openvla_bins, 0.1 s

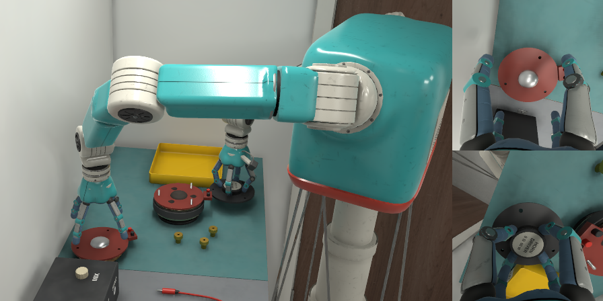R 18 96 1500, -6 89 44, -96 -18 22, 51, tips 0 -31 123, 32 0 123, 0 33 123, -32 0 123. L -292 169 1264, -6 90 44, 48 -36 80, 126, tips 0 73 123, 73 0 123, 0 -73 123, -73 0 123. Base. Camera 801, 7 -90 -44

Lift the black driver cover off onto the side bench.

127 136 132 128 128 128 73 128 128 128 128 128 128 128 128 128 128 128 128 128 128 128 128 128 128 255 128 128 128 128 128 128 128 128 128 128 128 128 128 128 128
